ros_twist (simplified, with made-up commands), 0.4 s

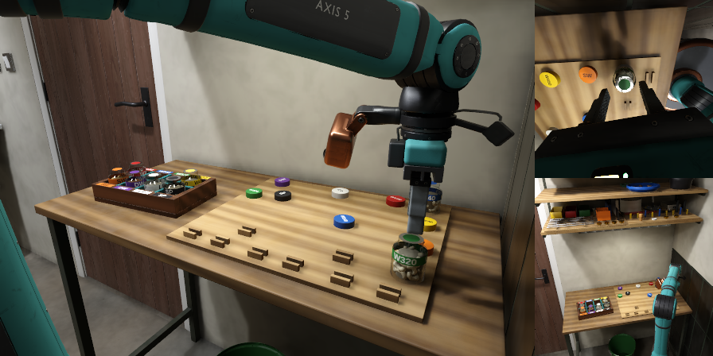R 449 -273 111, 0 0 -100, -100 -10 0, 52. Camera -64 -295 331, 84 44 -31, 46 -89 -2

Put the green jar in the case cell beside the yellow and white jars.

twist: {linear: {x: 0.001, y: 0.003, z: 0.000}, angular: {x: 0.00, y: 0.00, z: 0.00}}
gripper: {position: 0.052}
